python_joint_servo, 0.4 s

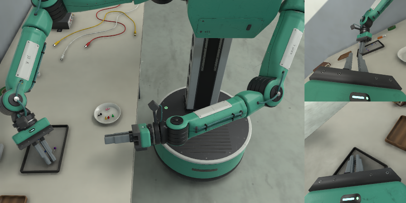R joints 63 80 -84 74 -40 48 -78, 603 -601 21, 52 50 -70, 70 -71 1, 6. L joints 47 -17 -62 58 110 -20 64, 575 -411 95, 17 -99 0, -76 -13 -64, 18. Torso joints 574. Camera 1078 -270 830, -67 -1 -75, -2 100 0
right.servo_j([1.108, 1.400, -1.458, 1.287, -0.706, 0.842, -1.364])
right.gripper.move(0.006)
left.servo_j([0.813, -0.296, -1.090, 1.015, 1.925, -0.341, 1.126])
left.gripper.move(0.018)
torso.move(0.574)

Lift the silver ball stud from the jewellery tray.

right.servo_j([1.192, 1.395, -1.498, 1.334, -0.938, 0.861, -1.096])
right.gripper.move(0.000)
